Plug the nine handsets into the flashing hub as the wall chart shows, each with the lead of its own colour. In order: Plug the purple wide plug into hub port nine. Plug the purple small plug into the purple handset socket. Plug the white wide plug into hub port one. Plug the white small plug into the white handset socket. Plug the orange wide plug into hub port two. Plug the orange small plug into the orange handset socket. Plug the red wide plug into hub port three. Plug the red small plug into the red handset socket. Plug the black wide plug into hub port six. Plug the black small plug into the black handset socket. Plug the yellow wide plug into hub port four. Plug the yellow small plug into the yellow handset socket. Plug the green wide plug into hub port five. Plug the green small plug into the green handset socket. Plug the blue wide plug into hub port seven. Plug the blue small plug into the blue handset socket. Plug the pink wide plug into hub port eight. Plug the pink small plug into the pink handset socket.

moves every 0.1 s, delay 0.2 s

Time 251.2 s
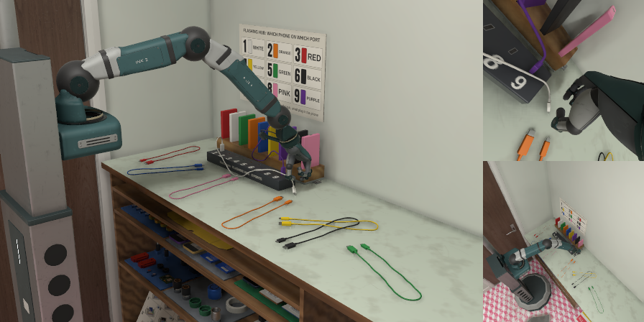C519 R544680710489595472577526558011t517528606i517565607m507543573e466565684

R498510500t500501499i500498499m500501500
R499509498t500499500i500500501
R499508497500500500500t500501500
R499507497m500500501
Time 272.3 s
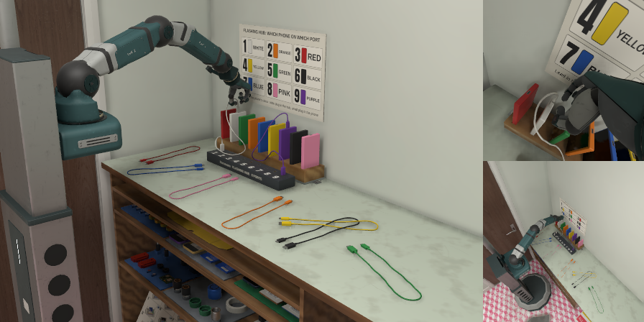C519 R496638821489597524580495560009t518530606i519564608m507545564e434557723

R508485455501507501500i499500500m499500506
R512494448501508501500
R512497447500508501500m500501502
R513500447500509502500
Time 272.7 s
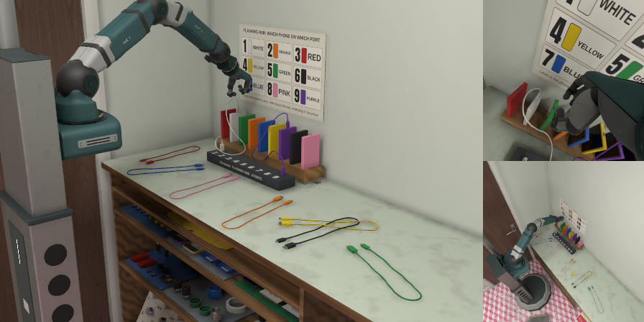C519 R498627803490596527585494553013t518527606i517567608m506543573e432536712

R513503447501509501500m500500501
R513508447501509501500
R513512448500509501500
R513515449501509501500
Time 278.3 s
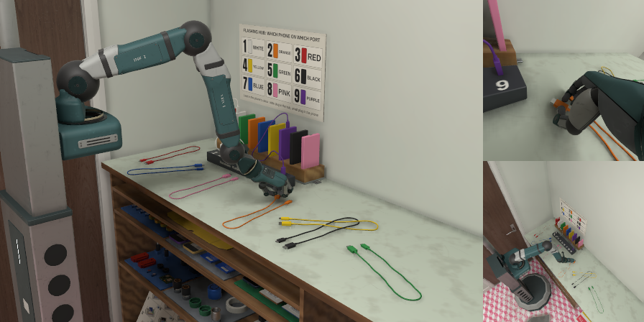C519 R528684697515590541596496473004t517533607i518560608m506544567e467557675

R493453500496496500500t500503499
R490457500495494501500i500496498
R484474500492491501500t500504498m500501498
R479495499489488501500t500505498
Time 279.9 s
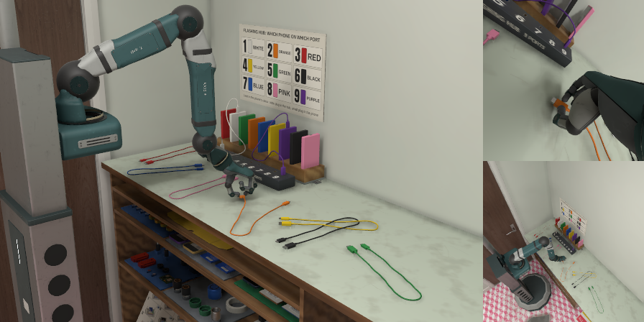C519 R498687698504600501595496532004t518533606i518560608m506545566e461548682

R494506515500496500500
R497507509t500502499m500500501
R498505505t500501500i500499500
Rt501499500i500501500m500500499
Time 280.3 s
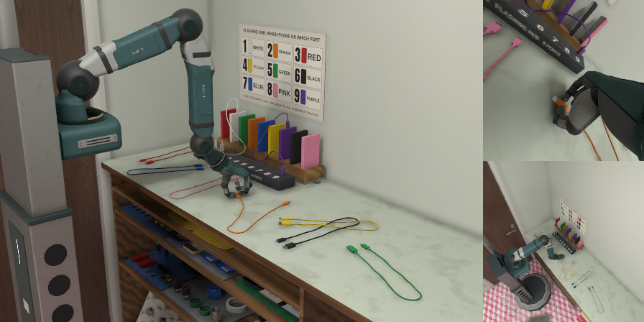C519 R495689704504600501592496538004t517533606i518560608m506545566e460550686

Rt501496502i500503500m500500499
R500502500t500494502i499505500
R500501500500500500500t500495501
hold
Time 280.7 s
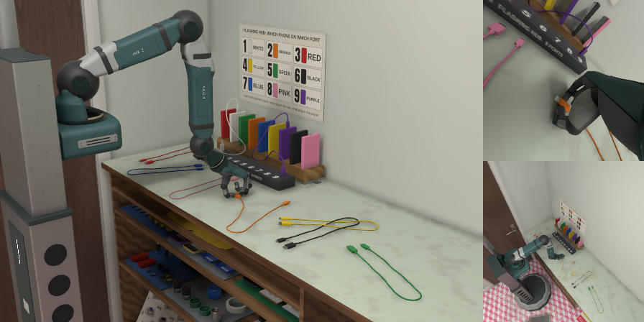C519 R495690705504600502592496538008t518531607i518563608m506545565e460551687

Rt500497500
Rt500497500
hold
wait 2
R500490499
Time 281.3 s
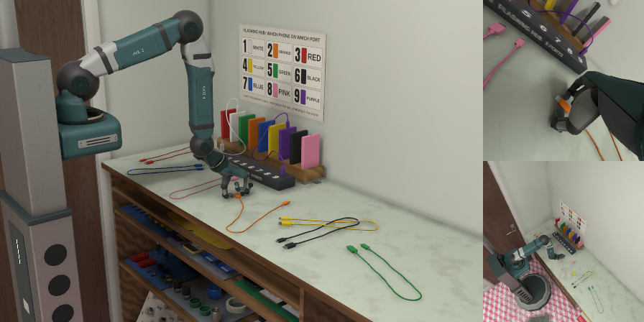C519 R495690705503600502592496538013t518527606i517566608m506545565e460551687

R500479499t499500501m500499509
R500469500501502502500t500502500i501497499m500499508
R500466500503505505500t500505499i501495498m500500504
R500473500504509507500t500501499i500499499m500500502
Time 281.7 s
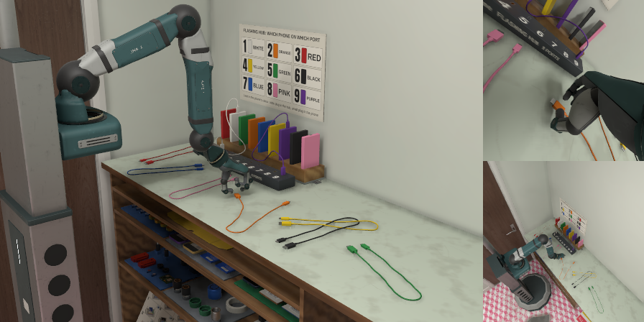C519 R495684705503600502593496538013t517527607i517566608m506543570e459547686

R500483500505512510500t500501500i499501500m500500502
R500491500506514511500m500500502
R500495501506515510500i500501501
R500498500505515510500
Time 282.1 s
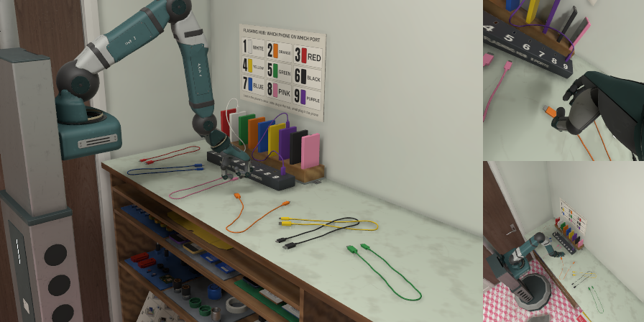C519 R494674705490599510597507521010t517529606i518564607m506543574e452534683

R500500500505515510500
R500500500504515510500
R500500500504515510500
R500500500504515510500
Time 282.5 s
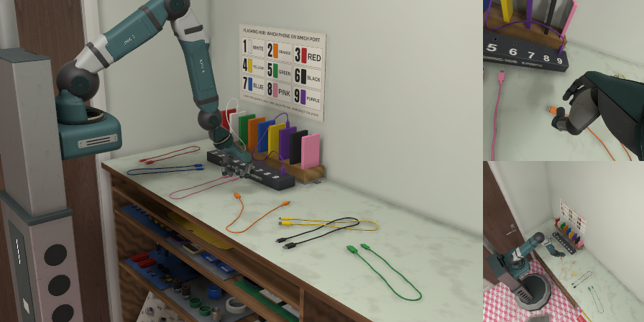C519 R494673706480596520598519503010t517529606i518565608m506544574e452533682

R500500500503515509500
R499500500503515509500
R499500500503516509500
R500500500502516509500
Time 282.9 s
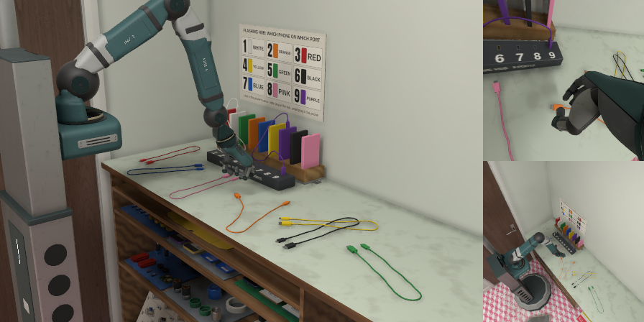C519 R493673707472591531591535480010t517529606i518565608m506544574e452533682

R499501500502516509500
R499500500501516509500
R499500500501516509500
R500500500500516508500
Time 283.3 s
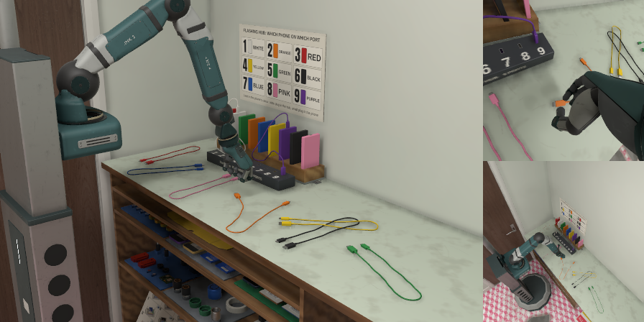C519 R493673707469586541578548460010t517529606i518565608m506544574e452534682

R500500501500516508500
R499500501499516508500
R499500501499516508500
R499500500498516508500
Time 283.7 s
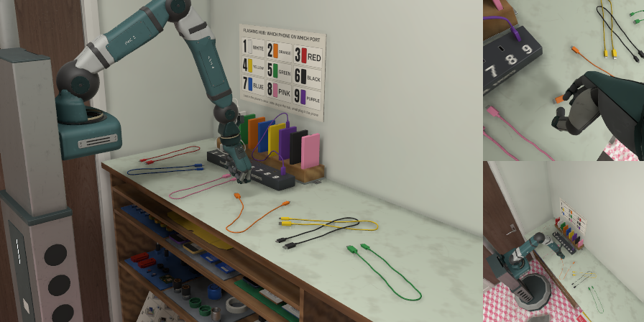C519 R492673708469582548562555445010t517529606i518565608m506544574e453534682

R499499500498516508500
R499500501497516508500
R499500502497517507500
R499500501497517507500
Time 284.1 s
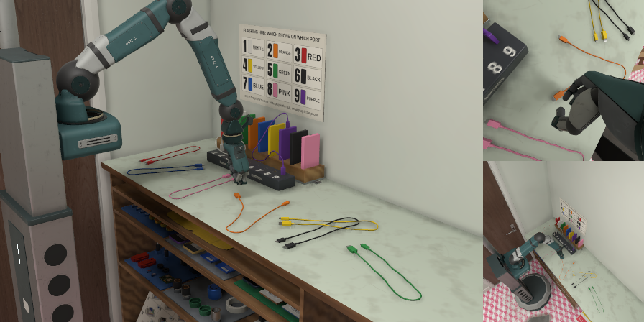C519 R492673708472580553537560429010t517529606i518565608m506544574e453536683

R499499501496516507500
R499500501495516507500
R499500501495516507500
R499500502494516507500
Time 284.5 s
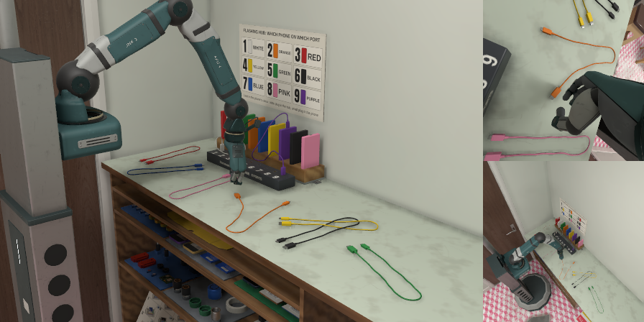C519 R492673709477580555515559420010t517529606i518565608m506544574e454537684

R499499502494516506500
R500499501494516506500
R500500501493515506500
R499500501492515506500
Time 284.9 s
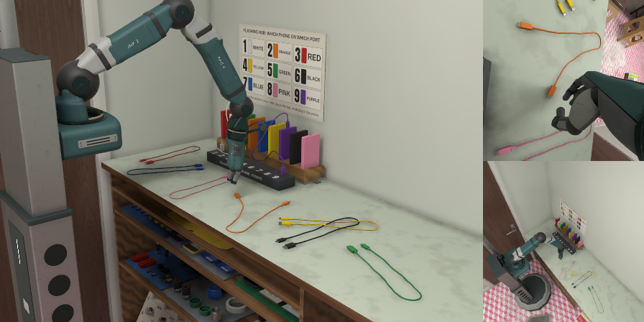C519 R492672709483583553489552415010t517529606i518565608m506544574e455539686

R499500502492516505500
R499500502491515505500
R500500501491515505500
R500500501490515504500
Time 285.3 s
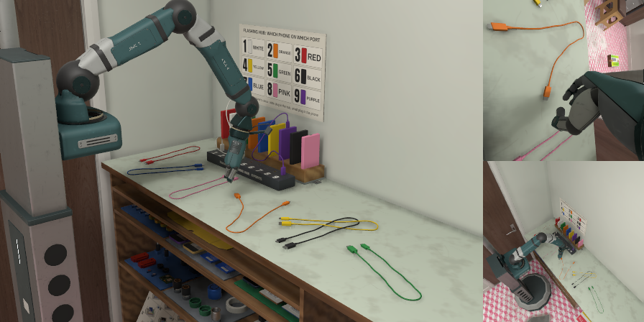C519 R491673710488589545462538415010t517529606i518565608m506544574e456544689

R499500501490515504500
R499500502490514504500
R500500502489514504500
R500501502488514504500
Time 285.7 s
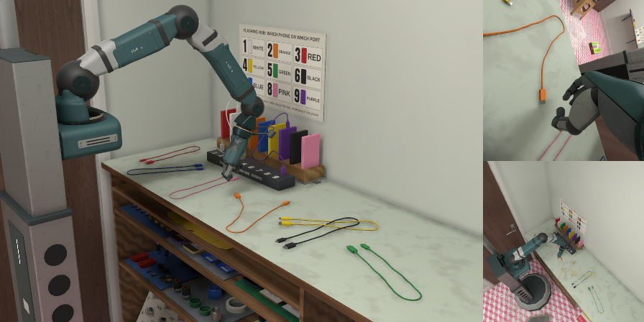C519 R491673710491593535444524421010t517529606i518565608m506544574e457547691

R500502501488513503500
R500504501488513503500
R500507501488512503500
R500514501490510502500
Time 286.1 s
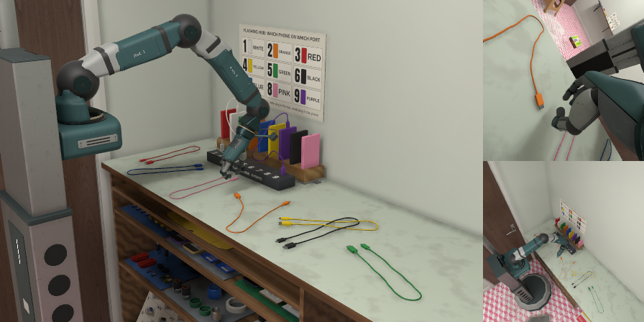C519 R491674710492598517426506433010t517529606i518565608m506544574e459556694

R500519501492508501500
R500513500
R500505500499501500500
hold
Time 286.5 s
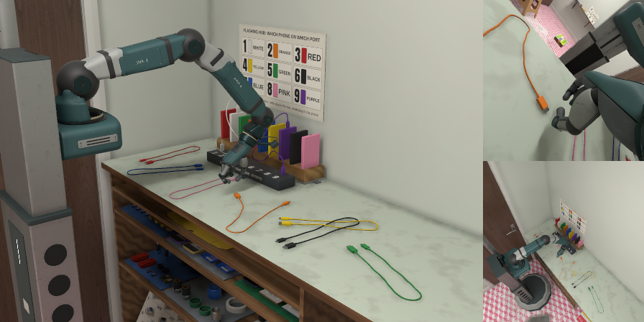C519 R491680710491599506419497441010t517529606i518565608m506544574e461564696

hold
R504507493504497503500t500497500i500502500
R507515486507493506500
R508518485508493507500t500498500
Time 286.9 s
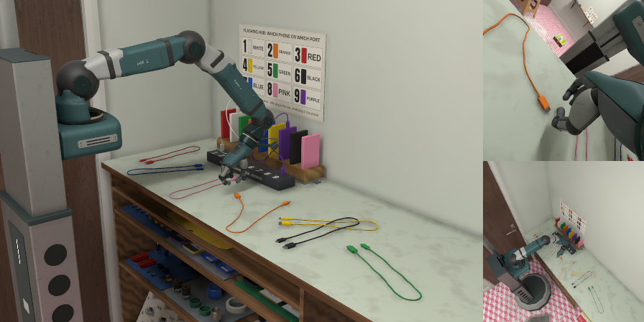C519 R491680710491599507419497441010t517529606i518565608m506544574e461566696

R506516490506495505500
R503512495504497502500
R501509498
R500508500
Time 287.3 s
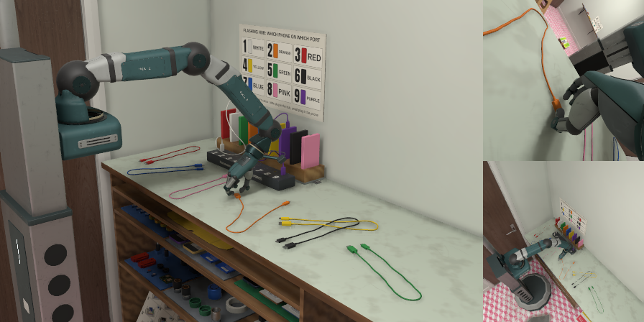C519 R494687705481597515425496434013t517527606i518567608m506544574e464574692

R499508501500500500500
hold
R500503500
Rt500504501i500496501
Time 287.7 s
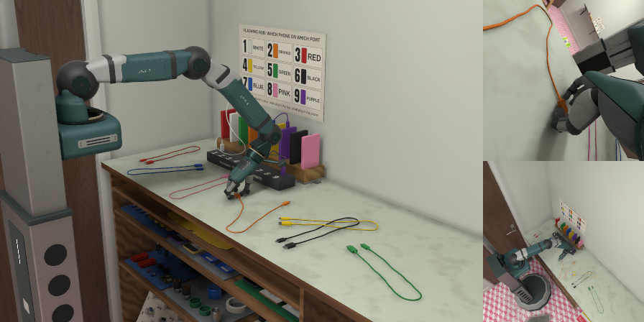C519 R494690705481597516426497433013t518527606i518567607m506544574e465577692

hold
hold
Rt500503500i500495500
hold
Rt500499500i500500501
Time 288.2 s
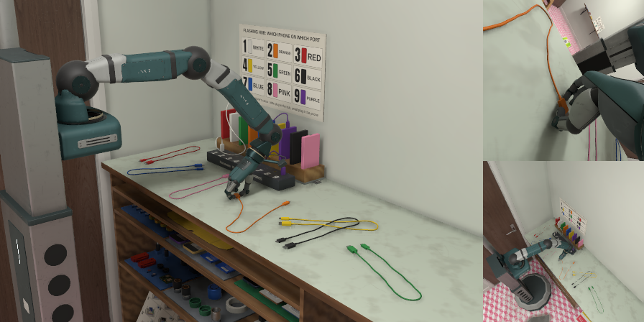C519 R494690705481597516426497433009t517530606i518564608m506544574e465577692

Rt501500500i500499500
Rt501501499m500500497
Ri500499499
Rt501503499i501497499m500500497
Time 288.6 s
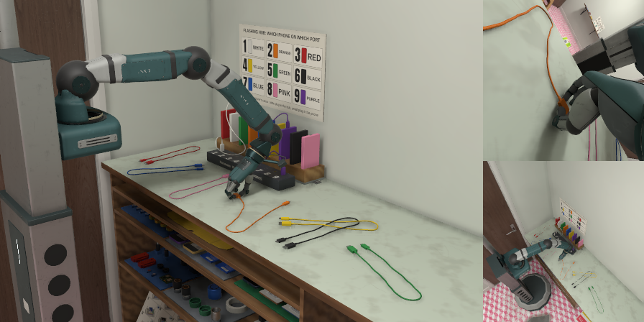C519 R494690705481597516426497433007t517531606i518561607m506544574e465577692

Ri500497500m500500497
hold
Ri500497500m500500497
R499501499
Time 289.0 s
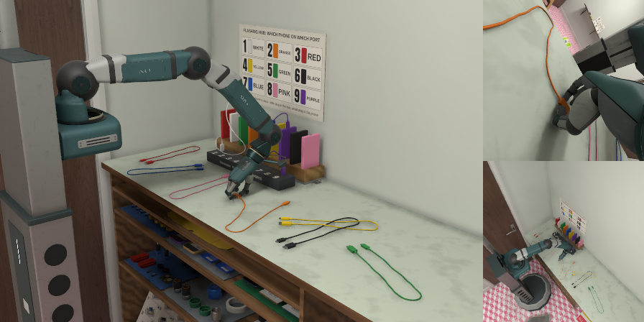C519 R494690705481597516426497433005t517532605i518561606m506544570e465577692

R499499499m500500497
R499497500
R500496500t500501500m500501498
R500496500t499500500i500499500
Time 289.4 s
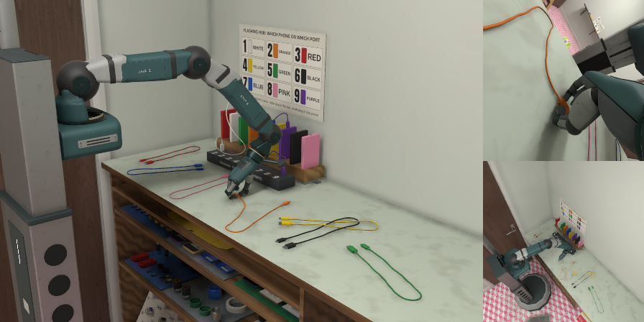C519 R494690704481597516426497433005t518532606i518561607m506544567e465577692

Rm500500501
hold
Rt500502499i500497499m500500502
hold
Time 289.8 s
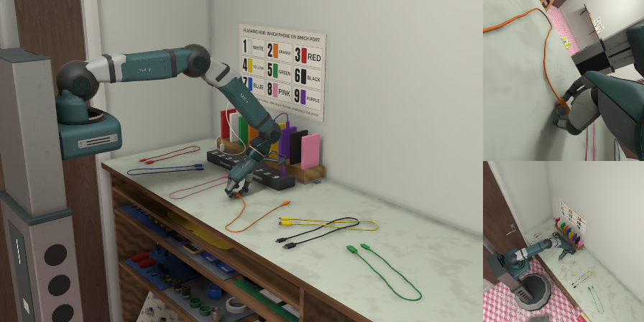C519 R494688704481597516426497433005t517532606i518561608m506544566e465575692

R501492499t501503499i501496499
R503477497i501496498m500500499
R505466496503499499500t501504498i501495498m500500497
R506465494508495498500
